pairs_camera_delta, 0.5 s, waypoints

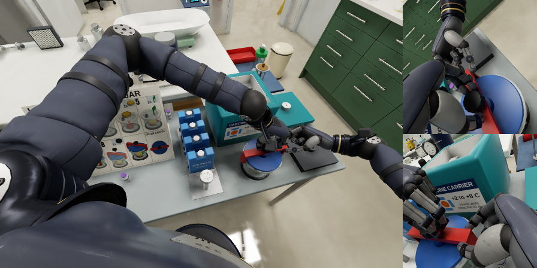R 296 39 601, -86 45 26, -25 -80 55, 10, tips 15 28 124, 15 63 126, 7 45 62, -10 43 56, -22 42 51. L 221 41 571, -1 57 82, -99 14 -11, 38, tips 15 -20 124, 24 -74 125, 6 -73 125, -10 -40 66, -21 -39 59. Base. Camera 650, 0 -57 -82

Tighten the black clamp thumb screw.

R: position x=+0 y=+0 z=+0 rotation rx=+0.0 ry=+0.0 rz=-0.1 grip=-10 thumb thumb_x=+0 thumb_y=+9 thumb_z=-2 index index_x=+1 index_y=-9 index_z=-3 middle middle_x=+0 middle_y=+0 middle_z=+0 ring ring_x=+0 ring_y=+0 ring_z=+0 little little_x=+0 little_y=+0 little_z=+0 | L: position x=+1 y=+0 z=+1 rotation rx=+0.5 ry=-32.4 rz=-47.5 grip=+1 thumb thumb_x=-1 thumb_y=-1 thumb_z=+0 middle middle_x=+0 middle_y=+1 middle_z=+0 ring ring_x=+0 ring_y=+0 ring_z=+0 little little_x=+0 little_y=+0 little_z=+0 | base forward=+0 left=+0 turn_left=+0.0
